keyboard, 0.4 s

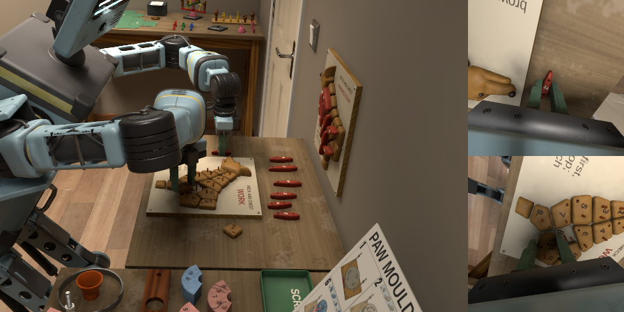R -94 649 1048, 0 100 1, 77 -1 63, 38. L 1 678 1303, 0 100 0, -10 0 99, 17. Camera 695, 3 47 88, 100 -6 0

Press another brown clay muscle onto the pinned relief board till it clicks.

R> f7 x10 L> x17
